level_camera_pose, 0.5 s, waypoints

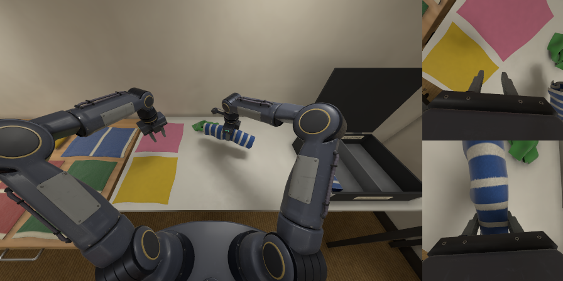R 102 554 529, 6 99 16, 38 -17 91, 56. L -253 505 464, 0 100 9, 76 -6 64, 40. Base. Head 0 49. Camera 687, 0 75 66, 100 0 0
R525639382506599516538483591056 L437626366500600509576494564040 B500500500 E500500

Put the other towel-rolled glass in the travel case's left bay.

R548632366510599512565484574053 E499500
